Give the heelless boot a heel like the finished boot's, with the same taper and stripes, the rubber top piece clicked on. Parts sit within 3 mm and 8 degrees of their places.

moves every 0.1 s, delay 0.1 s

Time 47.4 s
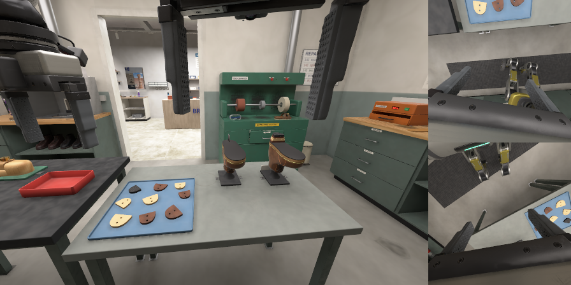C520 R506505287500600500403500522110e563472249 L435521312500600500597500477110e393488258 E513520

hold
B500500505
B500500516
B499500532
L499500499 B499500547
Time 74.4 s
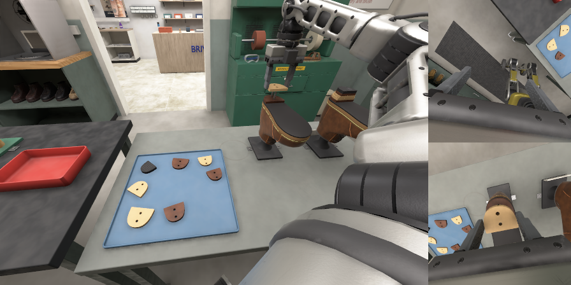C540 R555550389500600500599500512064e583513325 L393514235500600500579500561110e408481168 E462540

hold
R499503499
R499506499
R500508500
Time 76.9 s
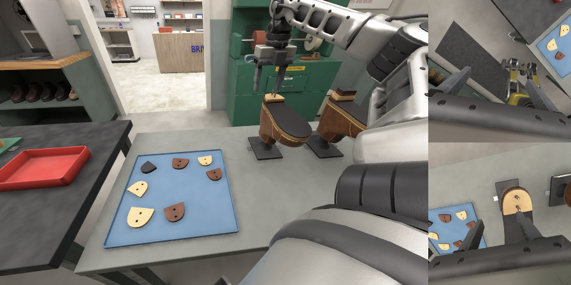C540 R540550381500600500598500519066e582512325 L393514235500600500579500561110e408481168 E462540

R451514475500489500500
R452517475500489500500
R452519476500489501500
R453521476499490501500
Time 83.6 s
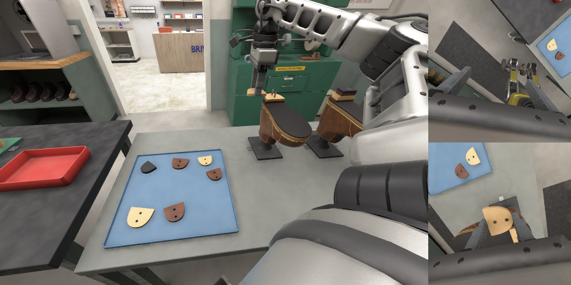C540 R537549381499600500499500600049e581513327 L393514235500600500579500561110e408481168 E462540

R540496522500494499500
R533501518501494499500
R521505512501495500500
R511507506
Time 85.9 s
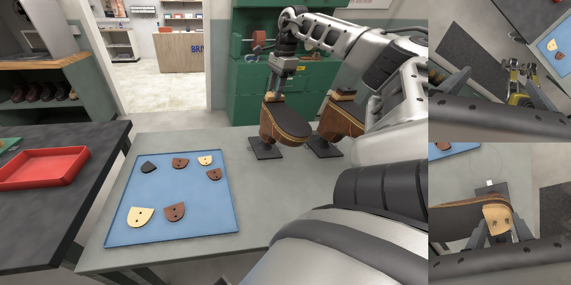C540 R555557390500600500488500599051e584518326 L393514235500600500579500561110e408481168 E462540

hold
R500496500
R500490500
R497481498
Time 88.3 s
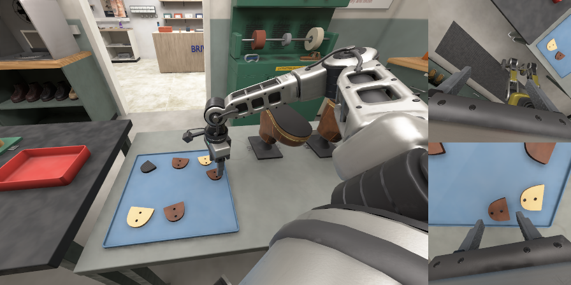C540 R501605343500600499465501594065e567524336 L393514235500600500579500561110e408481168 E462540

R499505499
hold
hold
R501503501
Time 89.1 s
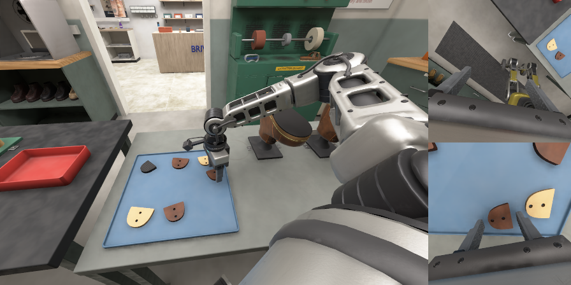C540 R500612342500600500464500593065e565526336 L393514235500600500579500561110e408481168 E462540

R500505499
R500502500
hold
R500500500500500500478
R500500500
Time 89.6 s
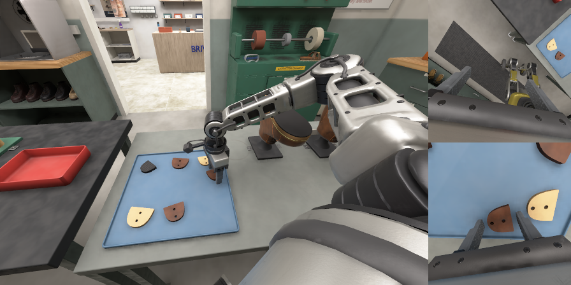C540 R500614342500600500464500593065e565527337 L393514235500600500579500561110e408481168 E462540

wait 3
R500500500500500500495
hold
hold
R501493501500500500490
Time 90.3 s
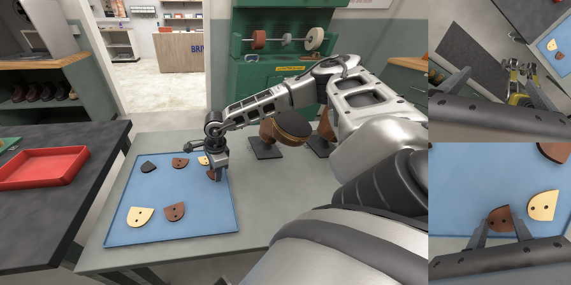C540 R500614342500600500464500593047e565527337 L393514235500600500579500561110e408481168 E462540

R501485501500501500500
R503476502500507500500
R505470504500515500500
R508466508500524500500
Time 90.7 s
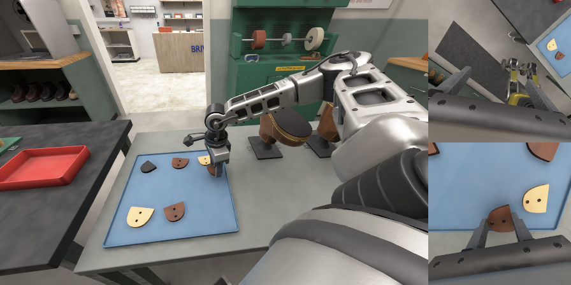C540 R501604343500600500475500597047e569524335 L393514235500600500579500561110e408481168 E462540

R510466509500531499500e514489493
R512466510500536499500e515488492
R514467511500537500500
R515468513500537500500
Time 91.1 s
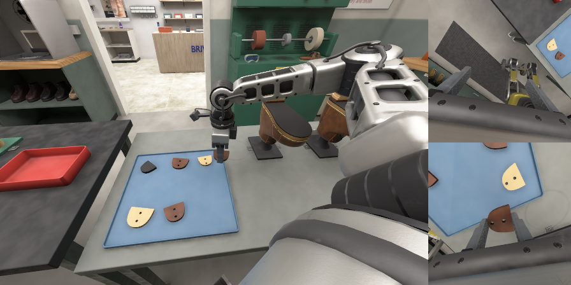C540 R507590348500600500525500597047e576521331 L393514235500600500579500561110e408481168 E462540

R515468514500537500500
R516469515500537500500
R518470515500537499500
R518471516500538499500
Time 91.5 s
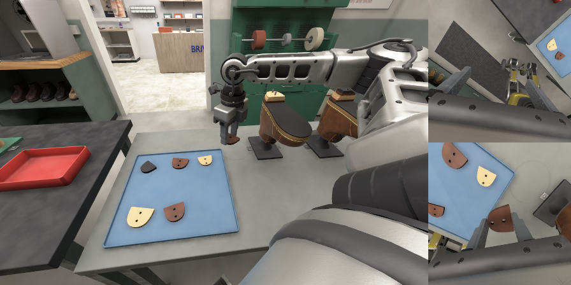C540 R513578353499600500567500574047e580520329 L393514235500600500579500561110e408481168 E462540

R518472517500538500500
R520473518500537500500e508496494
R521474518500537500500e506495495
R521475518500537499500e504495496
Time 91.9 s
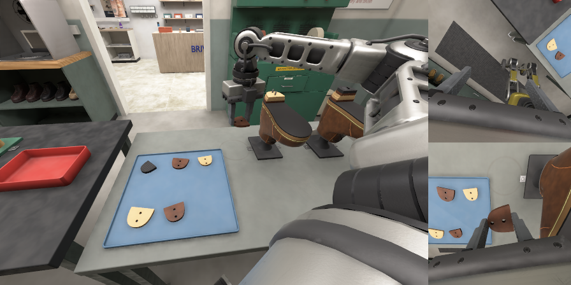C540 R521566360499600500596501527047e584519326 L393514235500600500579500561110e408481168 E462540

R521476519500537499500e503496497
R522477520500537500500
R524478521500537500500
R525480521500537500500
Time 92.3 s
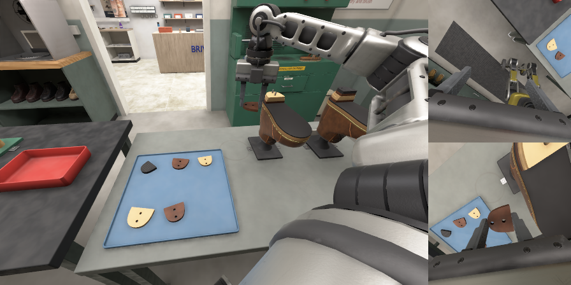C540 R530556368499600500596501473047e585518325 L393514235500600500579500561110e408481168 E462540

R525482522500537499500
R525485523500537499500
R526487523500537499500
R527492524501537500500e497493500
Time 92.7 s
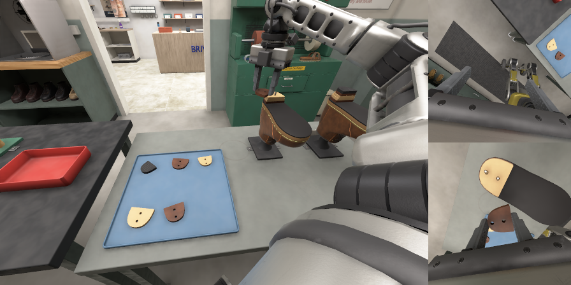C540 R541549378500600499567500426047e585517325 L393514235500600500579500561110e408481168 E462540

R528496524501536500500
R525502521500531500500
R519506517500524499500
R512508511500516499500
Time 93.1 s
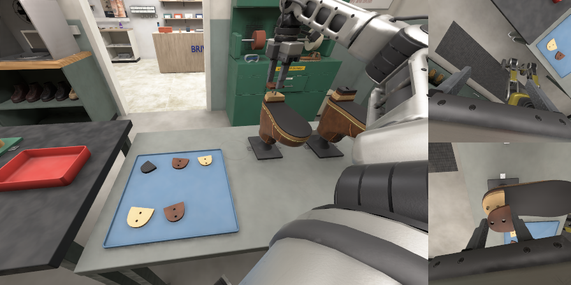C540 R553548387499600500524500403047e583514325 L393514235500600500579500561110e408481168 E462540

R506507505501509500500
R503504502501504500500
hold
hold
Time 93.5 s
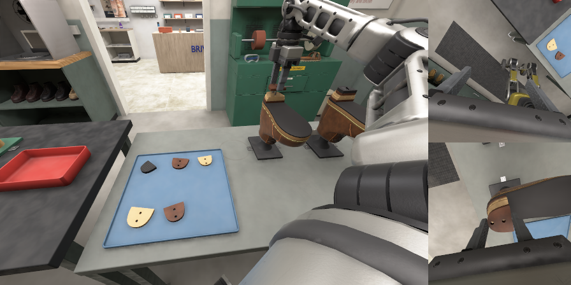C540 R555550390500600501512501401047e583515326 L393514235500600500579500561110e408481168 E462540

hold
R499503500
R499507500499500500500
R500509500
R500508500
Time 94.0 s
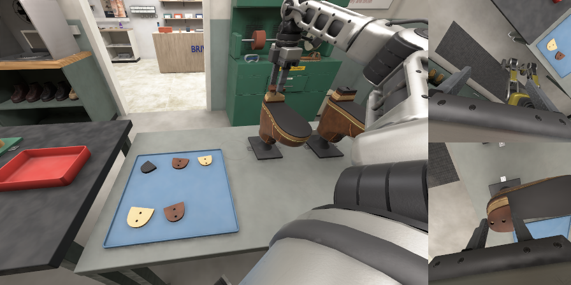C540 R555551390500600500512500401047e583515326 L393514235500600500579500561110e408481168 E462540

R500508500
R499509500
R499510500
R499506500
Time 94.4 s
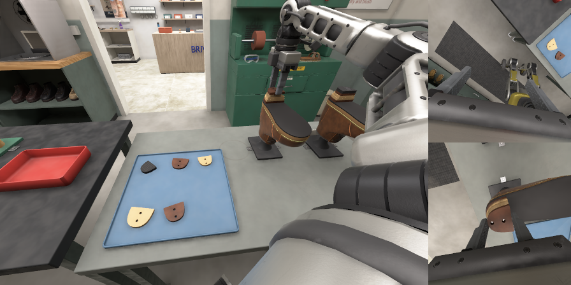C540 R555554390500600500511500401047e584516326 L393514235500600500579500561110e408481168 E462540

hold
hold
hold
R499501500500499500516
hold
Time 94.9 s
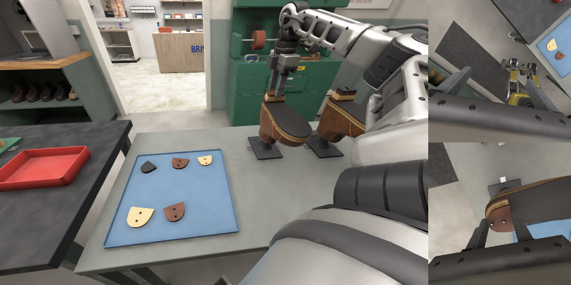C540 R555555390500600500511500401047e584517326 L393514235500600500579500561110e408481168 E462540

hold
hold
R500496500
R500490500
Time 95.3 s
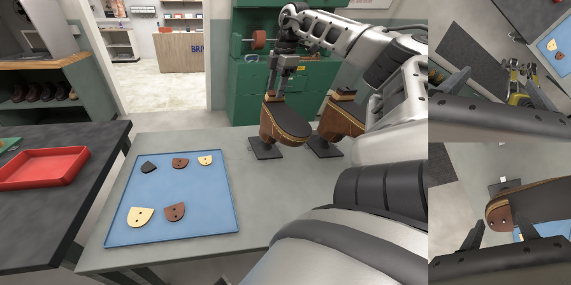C540 R555555389500600500512500401063e584517326 L393514235500600500579500561110e408481168 E462540

R494486498
R483487494
R470491491500496500500
R460498488500489500500
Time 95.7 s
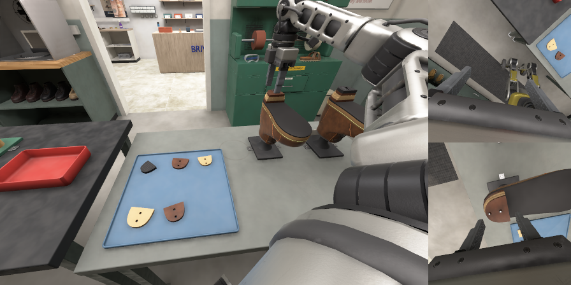C540 R550550388500600500513500401063e582515326 L393514235500600500579500561110e408481168 E462540

R455505485500483500500
R454509485500478500500e489495505
R455512485500476501500e487494506
R456514486500475501500
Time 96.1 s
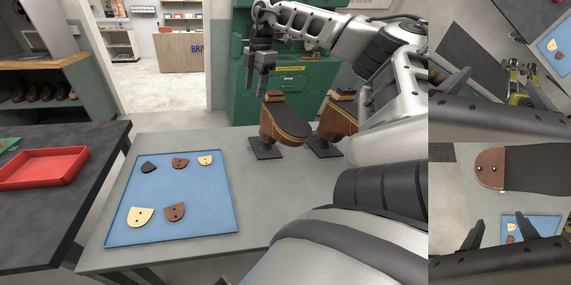C540 R531553382501600500539500408063e578513328 L393514235500600500579500561110e408481168 E462540

R456515486500475500500
R456516486499476500500
R456517486500476500500
R457518486500476501500
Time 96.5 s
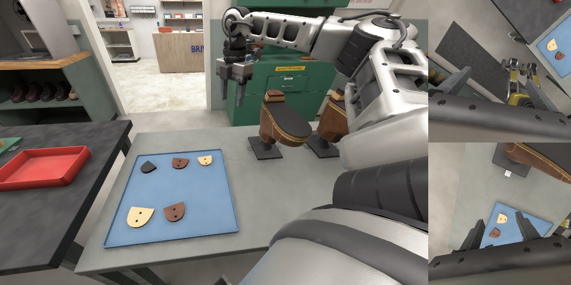C540 R512559376501600500569499428063e570512332 L393514235500600500579500561110e408481168 E462540

R458518486500476501500
R458519486500475500500e471498508
R458520486500475500500
R458521487500476500500
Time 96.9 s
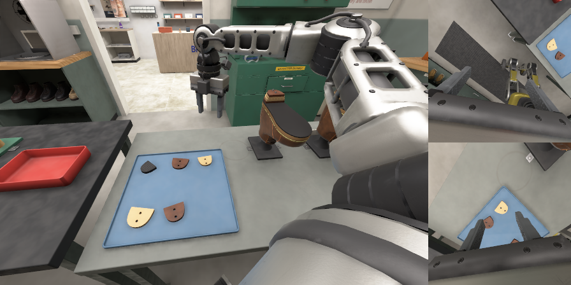C540 R492569369501600500593499462063e556512337 L393514235500600500579500561110e408481168 E462540

R459521487500476501500
R459522487500476501500
R459522487500476500500
R459523487500475500500
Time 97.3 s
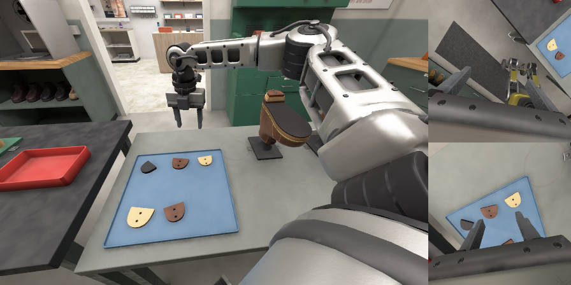C540 R476577364500600500600500493063e545514338 L393514235500600500579500561110e408481168 E462540

R460524487500475501500
R461525487500476501500
R461526487500476500500
R461527487500476500500
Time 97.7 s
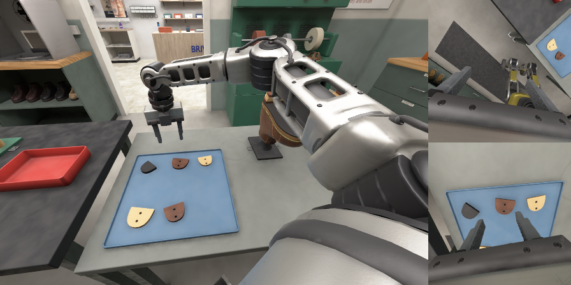C540 R459587359500600500596500529063e529520339 L393514235500600500579500561110e408481168 E462540

R461527488500476501500
R463528488501476501500
R467528489501476500500
R472527491500476500500
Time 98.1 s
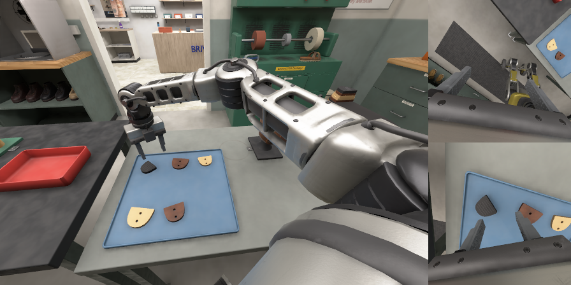C540 R442599353500600500579500561063e512528334 L393514235500600500579500561110e408481168 E462540

R480523494500481501500
R489517497500488501500
R495509499501493500500
R498504499
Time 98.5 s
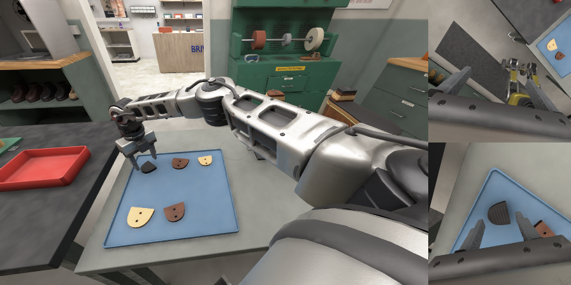C540 R435608351500600500561500579063e501536329 L393514235500600500579500561110e408481168 E462540

hold
hold
hold
hold
R500508500499501501500
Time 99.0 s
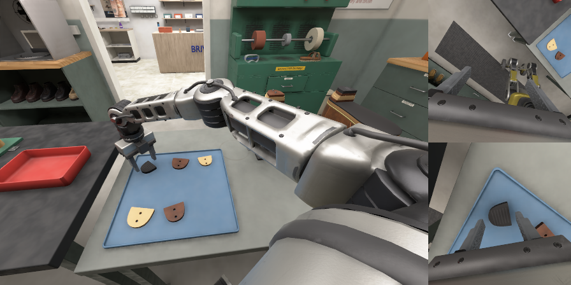C540 R435609351500600501561499579063e501536328 L393514235500600500579500561110e408481168 E462540

R500516500
R500515500500501500500
R499507500
R500502500
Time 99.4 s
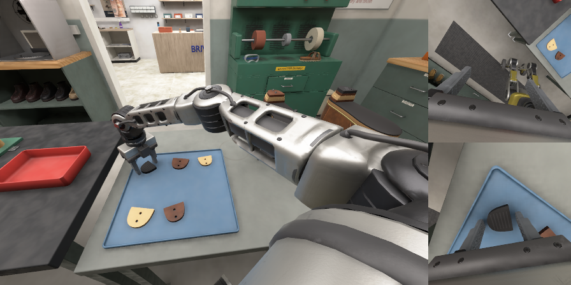C540 R435614351500600500562500579063e501539328 L393514235500600500579500561110e408481168 E462540

hold
hold
R500500500500500500480
hold
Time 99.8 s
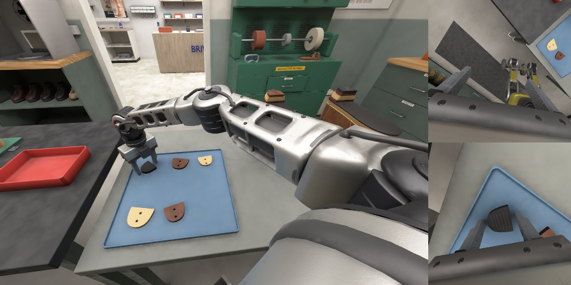C540 R435614351500600500562500579060e500539328 L393514235500600500579500561110e408481168 E462540

hold
hold
R500500500500500500496
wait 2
R504492501500500500490
R510483503500501500500
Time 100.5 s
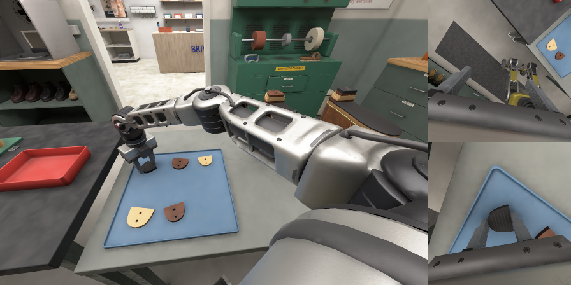C540 R435613351500600500562500579044e501538328 L393514235500600500579500561110e408481168 E462540

R520474507500507500500
R529471509499514500500e532475517 Le500500500
R535469512499520500500
R538469512500524500500
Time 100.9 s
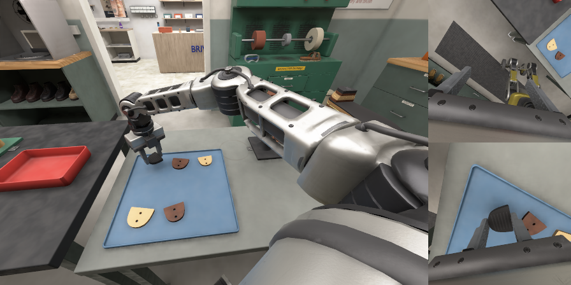C540 R447601355499600500575500566044e514529335 L393514235500600500579500561110e408481168 E462540

R540469512500525499500
R540470513499524499500
R540471513499524500500
R541472513500524500500
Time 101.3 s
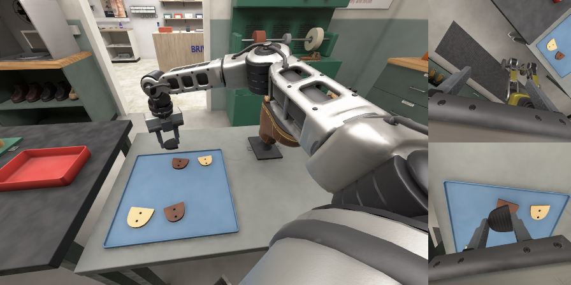C540 R462590359500600500592500539044e527522339 L393514235500600500579500561110e408481168 E462540

R541472514500524500500
R541473514500525499500
R542473514499525499500
R542474513500524500500
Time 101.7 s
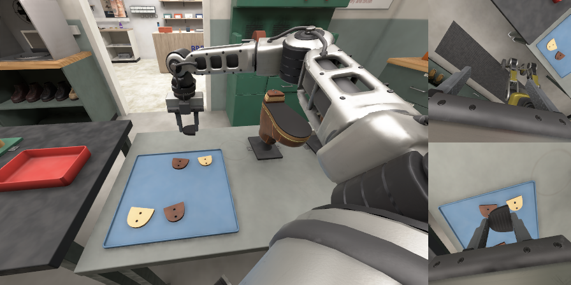C540 R479578365500600500600500503044e544516339 L393514235500600500579500561110e408481168 E462540

R543475514500524500500e535490492
R543475514500524499500
R543475514499524499500
R543477514500524500500
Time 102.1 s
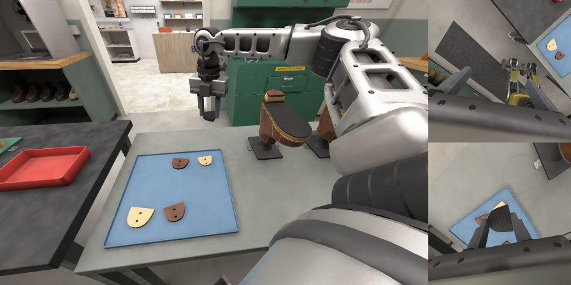C540 R500565372500600500593500463044e562512335 L393514235500600500579500561110e408481168 E462540

R544478515500525500500
R544478515500524499500
R544479514500524499500
R545480514500524500500
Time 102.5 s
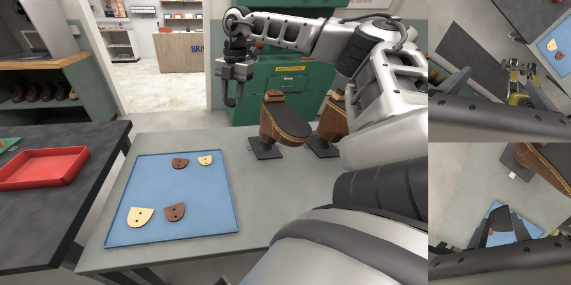C540 R517557377500600500577500436044e571512332 L393514235500600500579500561110e408481168 E462540

R546482515500524500500
R546483515500524500500
R547486516500524499500e512499492
R546490515500524499500
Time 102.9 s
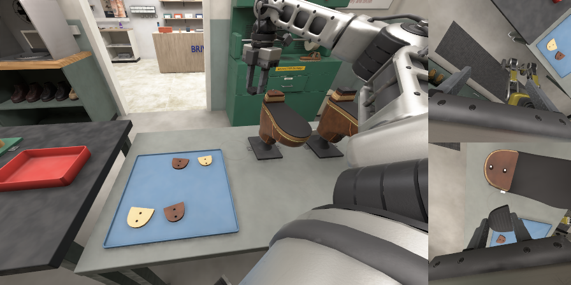C540 R537549383499600500549500413044e578514328 L393514235500600500579500561110e408481168 E462540

R541495513500524499500
R534501511500522500500
R522505508500515500500
R511507504500509499500
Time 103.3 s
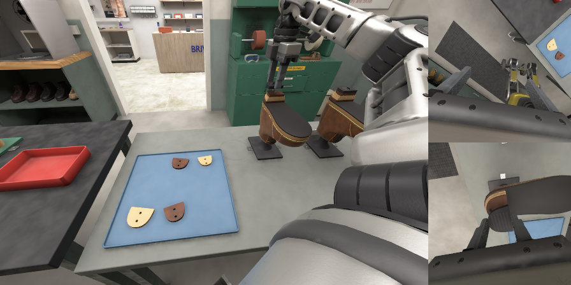C540 R553548389499600500517500402044e582514326 L393514235500600500579500561110e408481168 E462540

R504505502
R501502500501501500500
hold
hold
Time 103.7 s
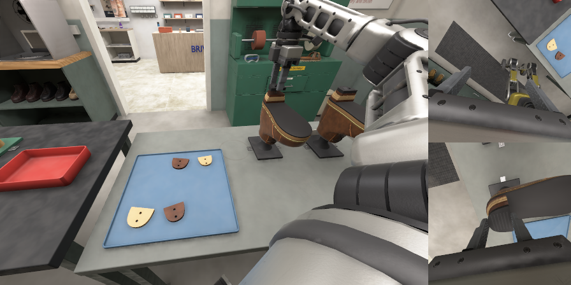C540 R555550389500600500512500401045e583515326 L393514235500600500579500561110e408481168 E462540

R499503500
R499507501499500500500
R500508500
R500507500
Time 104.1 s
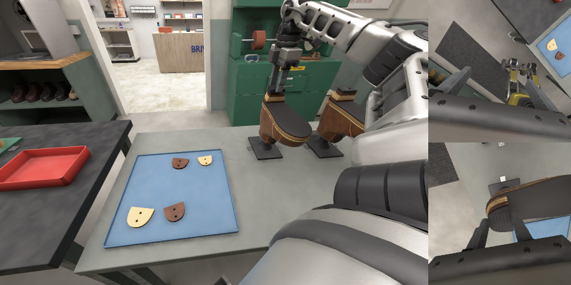C540 R555552389500600500512500401046e583516326 L393514235500600500579500561110e408481168 E462540

R500509500
R500513500
R500516500
R500520500
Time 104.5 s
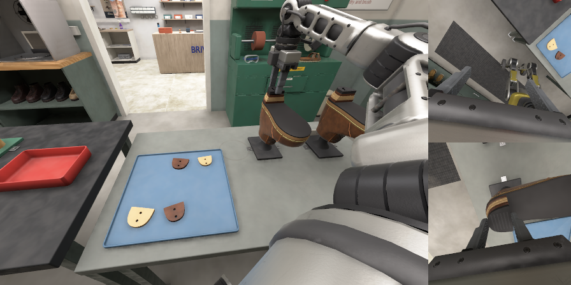C539 R555552390500600502512502401046e584517326 L393514235500600500579500561110e408481169 E462540

R500523500
R500524500
hold
R500522500
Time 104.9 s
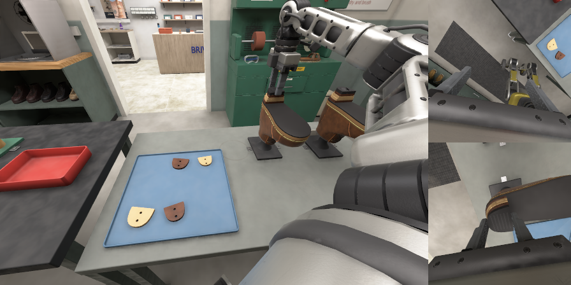C539 R555554390500600501512501401046e584517326 L393514235500600500579500561110e408481169 E462540

hold
hold
R499512500
R499507500
R499503500
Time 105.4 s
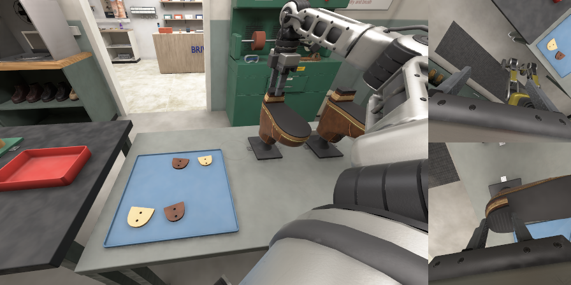C540 R555554390500600501512501401046e584517326 L393514235500600500579500561110e408481168 E462540

R499500500
R499498500
R499497500
hold
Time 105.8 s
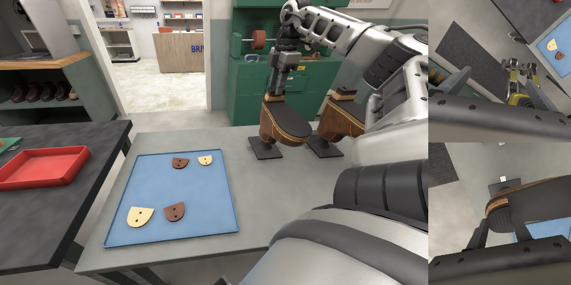C540 R555553389500600500512500401046e584517326 L393514235500600500579500561110e408481168 E462540

R499500500
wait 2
R499497500
R499494500
R500494500
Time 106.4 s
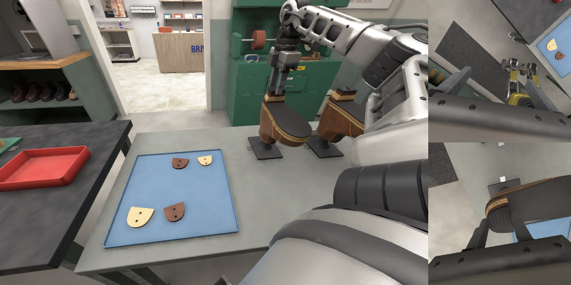C540 R555553389500600500512500401046e583517326 L393514235500600500579500561110e408481168 E462540

R501496500
R500498500
R500499500
hold
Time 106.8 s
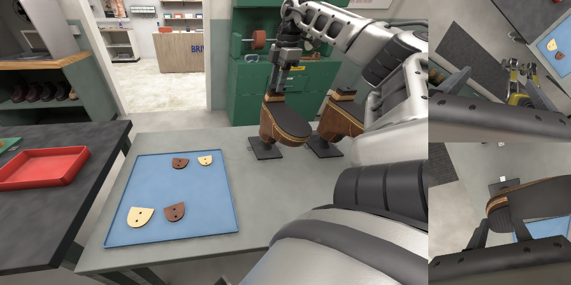C540 R555551389500600500512500401046e583516326 L393514235500600500579500561110e408481168 E462540

hold
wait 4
R500504499
R501507499
R501507500
